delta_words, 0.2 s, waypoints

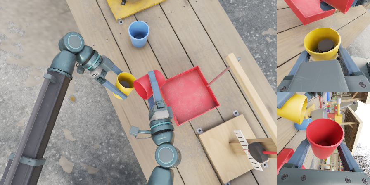R 33 703 200, -20 19 96, 14 -97 22, 61. L -47 796 198, 68 57 -45, -22 -43 -88, 61. Camera 939, 0 97 22, 100 0 0

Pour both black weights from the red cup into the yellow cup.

R left 1 up 3 near 3 tipnear 1 cw 2 tipleft 9 close 7 L right 6 away 11 tipaway 1 ccw 1 tipright 1 close 8
